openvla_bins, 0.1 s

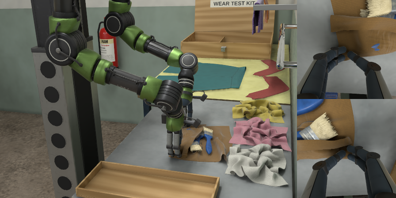R 94 177 1234, 5 94 33, -32 33 -89, 3, tips 0 -10 146, 12 10 146, -12 9 147. L 146 98 1448, 5 94 34, -33 34 -88, 3, tips 0 11 145, 12 -9 146, -12 -10 147. Base. Camera 1405, -5 -94 -34

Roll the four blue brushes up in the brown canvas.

128 128 128 128 128 128 10 128 128 128 128 128 128 128 128 128 128 128 128 128 128 128 11 128 128 128 128 128 128 128 128 128 128 128 128
